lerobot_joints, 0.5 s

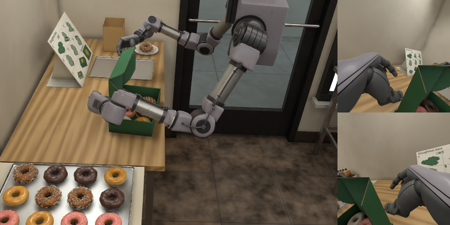R joints 21 22 90 82 -66 1, 586 -204 1058, -4 84 -53, 96 19 22, 22, tips 15 21 125, 23 73 125, 5 43 74, -11 40 66, -27 37 59. L joints 21 24 90 83 -66 1, 584 212 1060, -4 -85 -53, -96 19 -22, 23, tips 15 -20 124, 23 -73 126, 5 -43 74, -11 -40 66, -27 -38 60. Torso joints 559. Base. Camera 219 1504 1922, 6 -82 -57, -99 -11 5
{"right_j1.pos": 20.7, "right_j2.pos": 22.1, "right_j3.pos": 90.1, "right_j4.pos": 81.6, "right_j5.pos": -66.2, "right_j6.pos": 1.1, "right_grip.pos": 23, "right_thumb_x.pos": 15.2, "right_thumb_y.pos": 20.5, "right_thumb_z.pos": 124.7, "right_index_x.pos": 22.8, "right_index_y.pos": 72.9, "right_index_z.pos": 125.4, "right_middle_x.pos": 5.0, "right_middle_y.pos": 43.1, "right_middle_z.pos": 74.1, "right_ring_x.pos": -11.3, "right_ring_y.pos": 40.0, "right_ring_z.pos": 66.0, "right_little_x.pos": -27.0, "right_little_y.pos": 37.5, "right_little_z.pos": 59.0, "left_j1.pos": 20.5, "left_j2.pos": 23.5, "left_j3.pos": 90.0, "left_j4.pos": 83.2, "left_j5.pos": -66.0, "left_j6.pos": 1.0, "left_grip.pos": 24, "left_thumb_x.pos": 15.0, "left_thumb_y.pos": -20.2, "left_thumb_z.pos": 124.2, "left_index_x.pos": 22.8, "left_index_y.pos": -72.9, "left_index_z.pos": 125.9, "left_middle_x.pos": 5.0, "left_middle_y.pos": -43.2, "left_middle_z.pos": 74.0, "left_ring_x.pos": -11.3, "left_ring_y.pos": -39.9, "left_ring_z.pos": 66.0, "left_little_x.pos": -27.1, "left_little_y.pos": -38.0, "left_little_z.pos": 59.8, "t1.pos": 559.0, "forward.pos": 0.0, "left.pos": 0.0, "turn_left.pos": 0.0}

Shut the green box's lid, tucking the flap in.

{"right_j1.pos": 18.0, "right_j2.pos": 16.2, "right_j3.pos": 96.5, "right_j4.pos": 73.7, "right_j5.pos": -67.2, "right_j6.pos": 6.0, "right_grip.pos": 30, "right_thumb_x.pos": 15.1, "right_thumb_y.pos": 16.9, "right_thumb_z.pos": 124.3, "right_index_x.pos": 22.9, "right_index_y.pos": 75.5, "right_index_z.pos": 125.4, "right_middle_x.pos": 5.0, "right_middle_y.pos": 43.1, "right_middle_z.pos": 74.2, "right_ring_x.pos": -11.4, "right_ring_y.pos": 40.2, "right_ring_z.pos": 65.5, "right_little_x.pos": -27.2, "right_little_y.pos": 38.0, "right_little_z.pos": 58.8, "left_j1.pos": 18.5, "left_j2.pos": 18.1, "left_j3.pos": 95.3, "left_j4.pos": 76.2, "left_j5.pos": -67.4, "left_j6.pos": 4.7, "left_grip.pos": 30, "left_thumb_x.pos": 15.0, "left_thumb_y.pos": -16.6, "left_thumb_z.pos": 124.2, "left_index_x.pos": 22.8, "left_index_y.pos": -75.4, "left_index_z.pos": 125.9, "left_middle_x.pos": 5.0, "left_middle_y.pos": -43.2, "left_middle_z.pos": 74.1, "left_ring_x.pos": -11.4, "left_ring_y.pos": -39.9, "left_ring_z.pos": 65.5, "left_little_x.pos": -27.1, "left_little_y.pos": -38.0, "left_little_z.pos": 59.8, "t1.pos": 559.0, "forward.pos": -0.1, "left.pos": 0.2, "turn_left.pos": 0.0}
